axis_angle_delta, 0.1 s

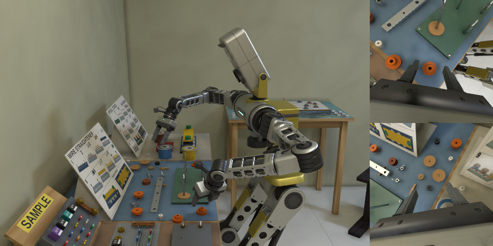R 470 -266 121, 49 30 -82, 52 -86 -1, 71. L 340 284 54, 21 -53 -82, -93 -36 0, 61. Base. Camera 555 1540 733, -12 -95 -28, -99 13 -2

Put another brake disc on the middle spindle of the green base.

right position: 4.2 2.2 -1.7; rotation: -0.61 -0.73 -0.30 0.3
left position: 0.0 0.0 -0.1; rotation: 0.91 0.38 0.17 0.1
base: 0.0 0.0 0.0
